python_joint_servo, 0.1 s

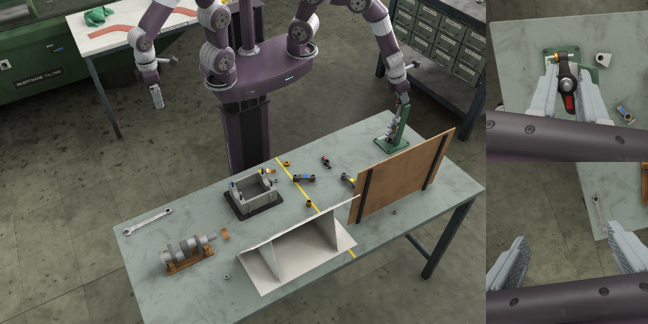R joints 79 -3 6 124 0 54 19, 112 -455 503, 0 0 -100, 99 -14 0, 94. L joints 39 16 65 72 -58 16 -90, 363 500 258, 10 38 -92, 96 -26 0, 25. Torso joints 920. Base. Camera 1290 -641 1364, -63 26 -73, 45 89 -7
right.servo_j([1.375, -0.057, 0.102, 2.160, -0.005, 0.938, 0.337])
right.gripper.move(0.094)
left.servo_j([0.682, 0.275, 1.128, 1.260, -1.012, 0.273, -1.562])
left.gripper.move(0.025)
torso.move(0.920)
base.move(0.000, 0.000, 0.000)

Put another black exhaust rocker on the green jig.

right.servo_j([1.375, -0.056, 0.102, 2.159, -0.004, 0.939, 0.336])
left.servo_j([0.654, 0.145, 1.360, 1.124, -1.185, 0.305, -1.378])
left.gripper.move(0.023)
